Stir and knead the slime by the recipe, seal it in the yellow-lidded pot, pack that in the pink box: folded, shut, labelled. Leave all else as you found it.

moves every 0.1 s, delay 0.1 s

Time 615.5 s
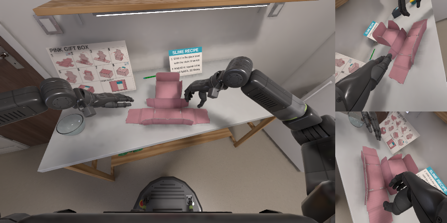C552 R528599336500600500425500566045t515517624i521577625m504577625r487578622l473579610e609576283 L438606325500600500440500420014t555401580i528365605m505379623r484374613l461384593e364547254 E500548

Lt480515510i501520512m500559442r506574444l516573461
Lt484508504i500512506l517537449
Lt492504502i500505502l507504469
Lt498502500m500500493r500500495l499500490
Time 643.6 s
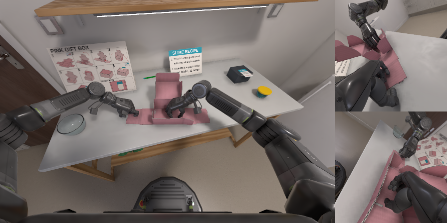C552 R508631340500600501400500509028t515525623i521566624m504570625r487573622l473574610e590591291 L443635341508600500400508499026t517481606i517425607m506456574r490460566l479461559e380570280 E500548

L506503501
L510503500t499501501
L512503500
L512502500500500501500
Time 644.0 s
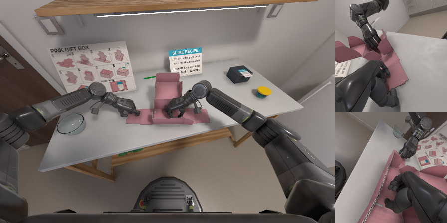C552 R508631340500600501400500509028t515525623i521566624m504570625r487573622l473574610e590591291 L445635342509600500400509499027t516483607i517425607m506456574r490460566l479461559e381571280 E500548

L511498500499500504500e504492507
L511494500499500509500
L511490501499501512500t500496499
L511488500500501513500t500495497
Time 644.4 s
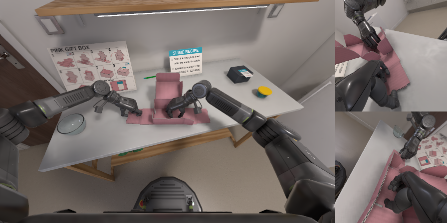C552 R508631340501600501400501509028t515524624i521565624m504569624r487573622l473574610e591591290 L447634342499600500400499498031t516486609i517425607m506456574r490460566l479461559e382568282 E500548

L509491500t499493496
L508496500500500503500t499492496
Lt499492495
Lt500492495
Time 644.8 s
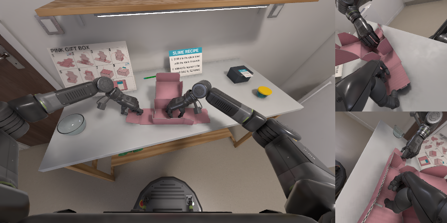C552 R508631340501600501400501509028t515524624i521565624m504569624r487573622l473574610e591591291 L447631342490599500401490498030t517485608i517425607m506456574r490460566l479461559e384564285 E500548

L508498500500501499500t500491495
L509495499500501493500t500491494
L509492499500501487500
L502490501500500483500t499502501
